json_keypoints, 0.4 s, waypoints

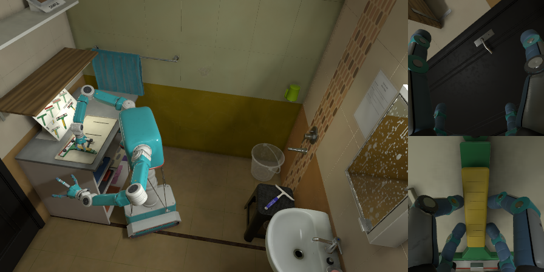R 430 -198 34, 0 1 -100, 98 21 1, 42, tips 0 -28 122, 27 0 123, 0 28 123, -28 0 123. L 514 299 229, 69 -73 -4, -14 -7 -99, 126, tips 0 73 123, 73 0 123, 0 -73 123, -73 0 123. Base. Camera 133 1413 1541, -30 -67 -68, -94 34 7
{"right": {"points": [429.8, -199.0, 154.3, 399.9, -205.1, 34.1, 460.8, -191.7, 34.4], "thumb": [0.0, -28.2, 122.3], "index": [27.1, 0.0, 122.7], "middle": [0.0, 27.6, 122.8], "ring": [-27.6, 0.0, 122.6]}, "left": {"points": [431.3, 385.7, 234.3, 503.7, 293.3, 157.0, 523.6, 303.7, 301.4], "thumb": [0.0, 72.6, 123.0], "index": [72.9, 0.0, 123.2], "middle": [0.0, -73.0, 122.8], "ring": [-72.9, 0.0, 122.9]}, "base": [0.0, 0.0, 0.000]}

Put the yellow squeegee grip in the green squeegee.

{"right": {"points": [430.4, -198.8, 156.6, 400.1, -205.3, 36.4, 461.8, -190.9, 36.7], "thumb": [0.0, -28.2, 122.2], "index": [27.2, 0.0, 122.5], "middle": [0.0, 27.6, 122.6], "ring": [-29.1, 0.0, 121.7]}, "left": {"points": [430.3, 385.7, 234.5, 502.8, 293.4, 157.3, 522.6, 303.8, 301.6], "thumb": [0.0, 72.5, 123.0], "index": [73.1, 0.0, 122.8], "middle": [0.0, -72.9, 122.9], "ring": [-72.8, 0.0, 123.0]}, "base": [-1.1, 0.0, 0.001]}
